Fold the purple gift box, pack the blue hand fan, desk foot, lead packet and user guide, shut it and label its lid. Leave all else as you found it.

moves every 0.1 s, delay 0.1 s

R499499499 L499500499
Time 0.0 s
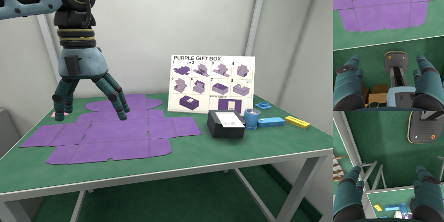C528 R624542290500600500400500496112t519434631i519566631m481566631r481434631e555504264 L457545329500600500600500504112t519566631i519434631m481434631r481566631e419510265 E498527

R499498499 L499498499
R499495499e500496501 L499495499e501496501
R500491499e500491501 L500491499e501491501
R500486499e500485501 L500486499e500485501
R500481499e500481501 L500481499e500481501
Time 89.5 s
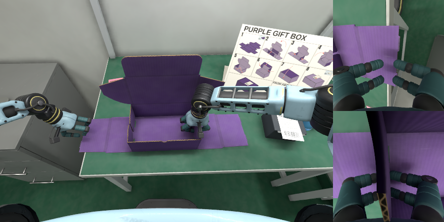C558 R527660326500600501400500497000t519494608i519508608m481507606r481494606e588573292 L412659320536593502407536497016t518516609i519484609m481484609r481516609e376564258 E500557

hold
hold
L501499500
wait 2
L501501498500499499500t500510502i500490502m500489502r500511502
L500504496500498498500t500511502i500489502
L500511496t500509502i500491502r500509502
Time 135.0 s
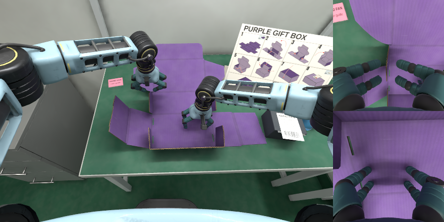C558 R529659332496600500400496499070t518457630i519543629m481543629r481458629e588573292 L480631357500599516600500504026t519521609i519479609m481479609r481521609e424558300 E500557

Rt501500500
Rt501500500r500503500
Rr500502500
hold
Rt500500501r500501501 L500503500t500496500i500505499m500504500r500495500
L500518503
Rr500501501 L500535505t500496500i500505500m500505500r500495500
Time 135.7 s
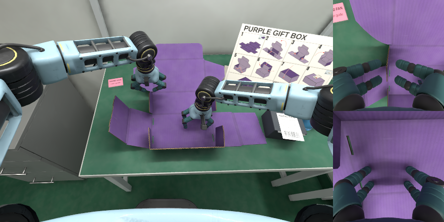C558 R529659332496600500400496498071t519457629i519543629m481543629r481459629e588573292 L480631357500599516600500504022t519519609i519481609m481481609r481519609e423558300 E500557

Rr500500501 L500543506t500496500i500505500m500504500r500495500
L500539506t500496500i500505500m500504500r500495500
Rt499500500 L501525504t500496500i500505500m500504500r500495500
L500513501t500496500i500505500m500504500r500495500
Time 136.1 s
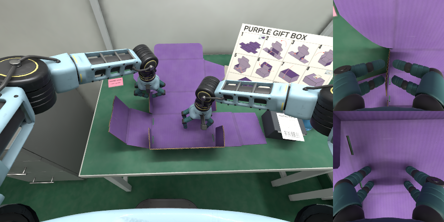C558 R529659332496600500400496498071t519457629i519543629m481543629r481458629e588573292 L480644359500599515600500504011t519514609i519487609m481486609r481513609e427564300 E500557

Rt499501500 L501504500t500496500i500505500m500504500r500495500
Rr500499500 Lt500496500i500505500m500504500r500495500
Rr500499501 L501500499t500496500i500505500m500504500r500495500
Rt500501501 L502500498t500496500i500504500m500504500
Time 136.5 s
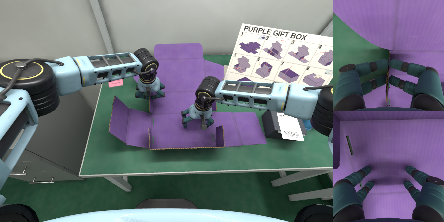C558 R529659332496600500400496498071t518457629i519543629m481543629r481458629e588573292 L480646359500599516600500504000t519509609i519493609m481490609r481507609e429566300 E500557

Rr500498501 L502500497501500500500i500501500m500500501r500499500
L502498495502500501500t500500499i500502498m500502498r500498498
L502495489505500501500m500502498
L502491483508500501500i500502498
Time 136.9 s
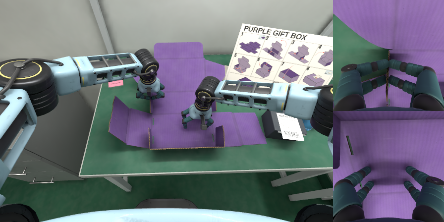C558 R529659332496600500400496498071t518456629i519543629m481543629r481458629e588573292 L480646359500599517600500504000t519507609i519494609m481490609r481507609e428566300 E500557

Rr500497500 L502489477512500500500e478484498
L502489472514501500500
L502491467515501500500
Rt500502501r500497501 L502494464516500501500
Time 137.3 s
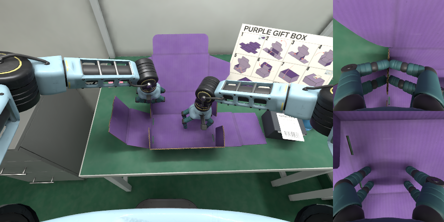C558 R529659332496600500400496498071t518456629i519543629m481543629r481458629e588573291 L481642351499595531600500504000t519508608i519494608m481491609r481507609e421561299 E500557

L502498463516500501500
L502502463516500501500
Rr500496500 L502506466515500500500
L502509469513500500500
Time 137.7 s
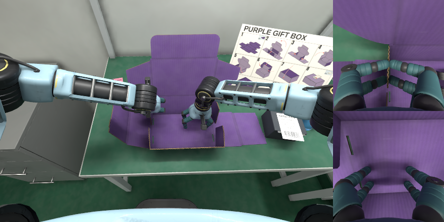C558 R529659332496600500400496498071t518456630i519543629m481543629r481458630e588573292 L481642339498587549600500504000t519508608i519494608m481491609r481507609e416559298 E500557

Rt500503500 L502509478510500500500
L502508486
L502505493503500501500
hold
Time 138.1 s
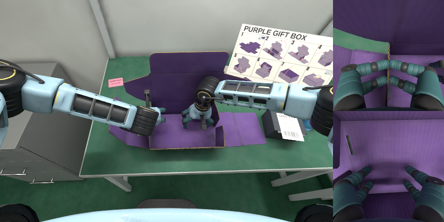C558 R529659332496600500400496498071t518456629i519543629m481543629r481458629e588573292 L481644333498581559600499504000t519508608i519494608m481491609r481507609e415563297 E500557

Rr500495501 Lt500499499i500503499m500503498r500496497
Lt500497498i500505497m500505496r500494495
Lt500496498i500506496m500506495r500493494
Rt500504501 Lr500493495
R498497495500496502500t500510491i500485484m500486484r500513485 Lt500499499
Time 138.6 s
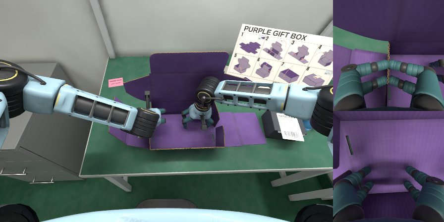C558 R529659332496600500400496498071t518456629i519543629m481543629r481457629e588573292 L481644332498580559600500504000t519506607i519495607m481492608r481507609e416563297 E500557

R491478490500488499500t500516483i500485483m500485483r500514483
R489457486500486497500t500513484i500488485r500513484
R494442485500491496500t500501499i500498499m500498499r500503499 Lt500499500
R508441487500500497500t500502497i500498497m500498497r500502497 Lm500505497r500493495
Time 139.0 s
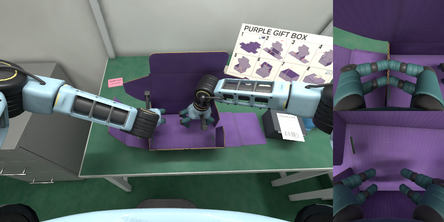C558 R527656330496600500400496491045t519469618i519530617m481530617r481469617e589570291 L481644332498581559600500504000t519506606i519494607m481492608r481506609e415563297 E500557

R522445490500508498500t500504498i500495498m500495498r500505498e525472490
R538457493499510499500t500509493i500488493m500488493r500512493
R551473494t500500498i500500498m500500498r500500498
R552497495499504500500t500501499i500497498m500497498r500503498
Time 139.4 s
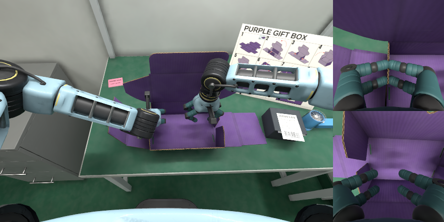C558 R532635326500600501400500492033t519475612i519524612m481524612r481476612e597561289 L481644332498581559600500504000t519505606i519494607m481492608r481506609e416563297 E500557

R544521496t500496501i500506501m500506501r500495501
R528537497i500504501m500504501
R514543499 L500502500
R505536498r500498500 Lm500505496r500493494
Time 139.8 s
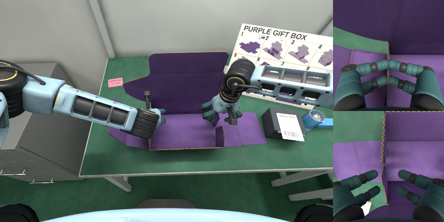C558 R547638325500600500400500496037t519473612i519526611m481526611r481475612e605561281 L481644332498580559600500504000t519505606i519494607m481492608r481506609e415563297 E500557

R501521499
R500508499
hold
R499500499
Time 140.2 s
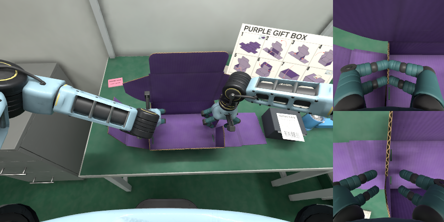C558 R548647325500600500400500496039t519472612i519527612m481527612r481473612e605565281 L481644332498580559600500504000t519505606i519494607m481492608r481506609e415563297 E500557

hold
R500501499t500503498i500497498m500498498r500502498
R501508498
R502515498t500503498m500498498r500503498
R501516498t500503499i500497499m500497499r500503499
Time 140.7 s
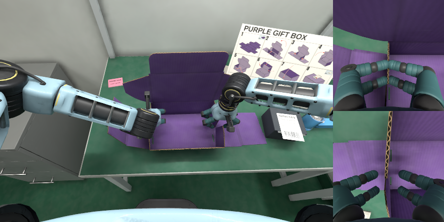C558 R548649325500600500400500496034t519475610i519525610m481526610r481474610e605565281 L481644332498580559600500504000t519505606i519494607m481492608r481506609e415563297 E500557

R500512499t500503499i500497499m500496499r500504499
R499506499t500505499i500496499r500504499
R498503499t500505499i500494499m500494499r500506499
Rt500505500m500495500r500505500
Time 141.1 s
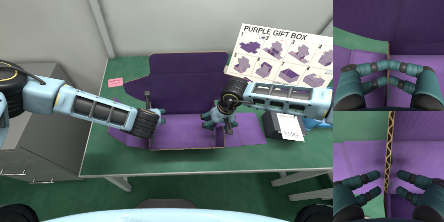C558 R548653324500600500400500496027t519479609i519522609m481522609r481478609e604567281 L481644332498580559600500504000t519505606i519494607m481492608r481506609e415563297 E500557

R498501499t500505500i500495500m500495500r500505500 Lt500500501
Rt500505500i500495500m500495500r500505500
Rt500505500i500495500m500495500r500505500
R498500499t500505500i500495500m500495500r500505500
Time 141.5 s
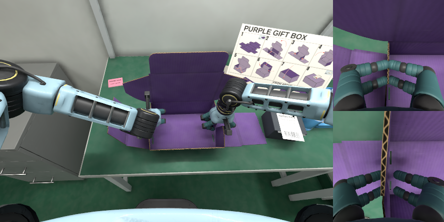C558 R548653324500600500400500496014t519485609i519516609m481516609r481484609e603568282 L481644332498580559600500504000t519506607i519494607m481492608r481506609e415563297 E500557

R498501499t500505500i500495500m500495500r500503500
Rt500505500i500495500m500495500r500499500e497499503
Rt500505500i500495500m500495500 Li500505498
R500500500t500505500i500495500m500495500
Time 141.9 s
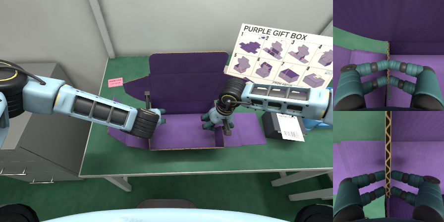C558 R547654324500600500400500496003t519491609i519510609m481510609r481487609e603568282 L481644332498580559600500504000t519506607i519494607m481492608r481506609e415563297 E500557

R500501500t500499500i500500501m500495500
R500503500t500501499i500498499m500499499r500503499
R500506501t500503497i500495496m500497497r500506497
R500509502t500505496i500492494m500495495r500509495
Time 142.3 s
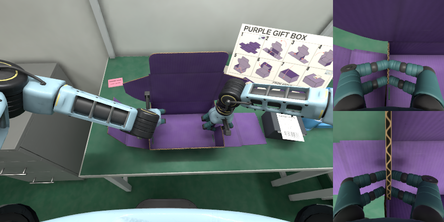C558 R547654325500600500400500496000t519492609i519509609m481506609r481487609e603568282 L481644332498580559600500504000t519506607i519494607m481492608r481506609e416563297 E500557

R500511503t500505496
R500512503t500504497r500504497
R500513504m500497499r500503499
R500514505t500504498
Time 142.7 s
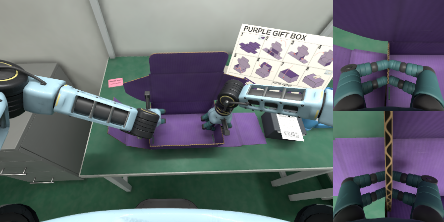C558 R547657326500600500400500496000t519494607i519507608m481504605r481490606e602569283 L481644332498580559600500504000t519506607i519494607m481492608r481506609e416564297 E500557

R500514505m500498500
R500512504
R500510502
R501509501 Li500506497
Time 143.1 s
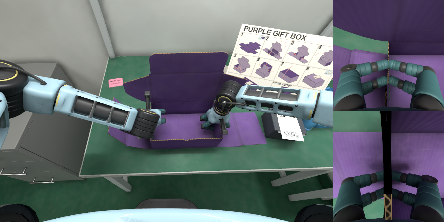C558 R547660328500600501400500496000t519494608i519507608m481504606r481490606e600570285 L481644332498580560600500504000t519506607i519494607m481492608r481506609e416564298 E500557

Rm500497499r500504498
Li500505497
hold
R501508500 Lr500492494
hold
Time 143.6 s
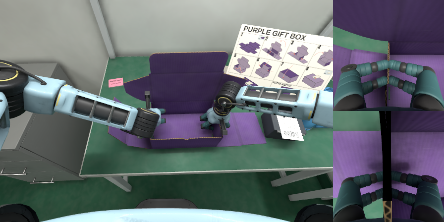C558 R547660329500600502400500496000t519494608i519507608m481504606r481490606e600571285 L481644333498580560600500504000t519506607i519494607m481492608r481506609e416564298 E500557

Li500503499m500503498r500496497
Li500501500m500501500r500500499
Lt500502500i500498500m500498500r500502500
Lt500505500i500495500m500496500r500504500
Lt500509501i500491501m500492500r500509500
Lt500508501i500490501m500492500
Lt500505501m500496500r500505500
Lt500502501i500497501
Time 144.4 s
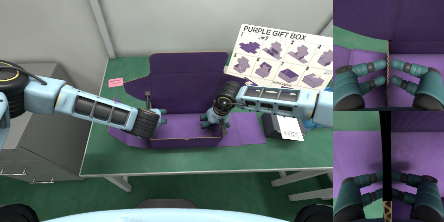C558 R547660329500600502400500496000t519494608i519507608m481504606r481490606e600571285 L481645333498581559600500504011t519514608i519487608m481485609r481514609e416564298 E500557

L500489493
L501468478499499499500e494482500
L499454471498491496500
L496454475495479490500
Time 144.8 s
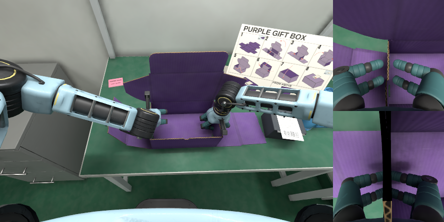C558 R547660329500600502400500496000t519494608i519507608m481504606r481490606e600571285 L481641330498581559600500504016t519516609i519483609m481484609r481516609e415562298 E500557

L492462486492468484500
L488469495490461481500
L483473500491458480500
L479476502492457480500
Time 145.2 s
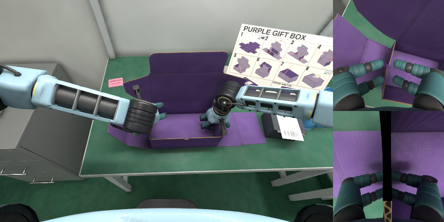C558 R547660329500600502400500496000t519494608i519507608m481504606r481490606e600571285 L479627323494585552593486533016t519516609i519484609m481484609r481516609e410558296 E500557

L475478503493457479500
L472480504493458479500e470498481
L469481505493458479500e469498478
L467484505494458479500e468496475
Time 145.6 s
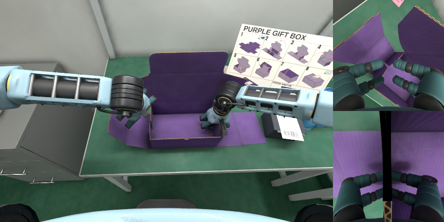C558 R547660329500600502400500496000t519494608i519507608m481504606r481490606e600571285 L471619323493591540560471575016t519516609i519484609m481484609r481516609e401559291 E500557

L466487505494458479500
L465491506494458479500
L464495506493458479500
L464499505492458479500
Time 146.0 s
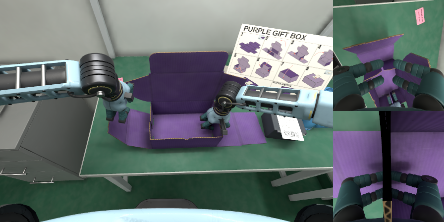C558 R547660329500600502400500496000t519494608i519507608m481504606r481490606e600571285 L460614325499595532510468594016t519516609i519484609m481484609r481516609e390558282 E500557

L464503504491458479500
L464507503491459479500
L466513503490459479500
L467518502488460479500
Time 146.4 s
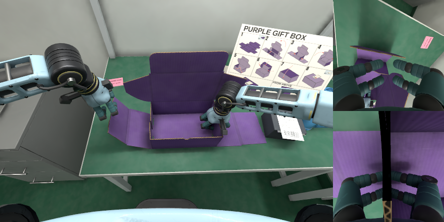C558 R547660329500600502400500496000t519494608i519507608m481504606r481490606e600571285 L448615326509597524457482588016t519516609i519484609m481484609r481516609e380559270 E500557

L469524501486460478500
L471530499484461478500
L475536497482462479500
L478542495480463480500
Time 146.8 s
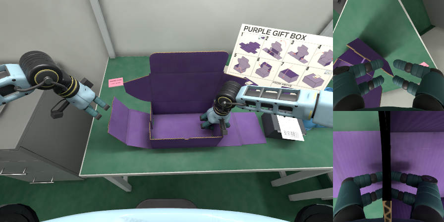C558 R547660329500600502400500496000t519494608i519507608m481504606r481490606e600571285 L439621326522596519423505564016t519516609i519484609m481484609r481516609e375560259 E500557

L483549494477464481500
L488557493475466482500
L499559494478473486500e508518513
L513556496485483492500e512520520
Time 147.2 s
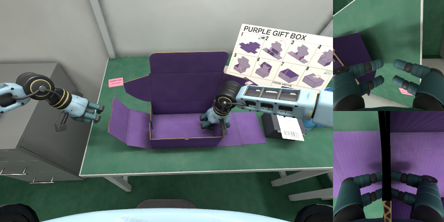C558 R547660329500600502400500496000t519494608i519507608m481504606r481490606e600571285 L432635324539592509409536522016t519516609i519484609m481484609r481516609e375563256 E500557

L520542498493492497500e512516520
L517525500
L508509501500499500500
hold
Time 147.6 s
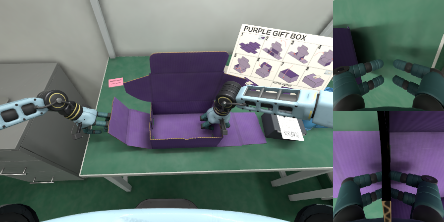C558 R547660329500600502400500496000t519494608i519507608m481504606r481490606e600571285 L436653322547588502412547496016t519516609i519484609m481484609r481516609e378569262 E500557

L501500500
hold
L503500501t500506500i500494500m500494500r500506500
L514498502t500511503i500489502m500489503r500511502
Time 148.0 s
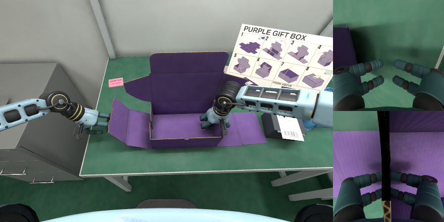C558 R547660329500600502400500496000t519494608i519507608m481504606r481490606e600571285 L436654322547588502412547496016t519516609i519484609m481484609r481516609e379569262 E500557

L527496504
L536493504
L540490503
L545481503t500501500m500499500
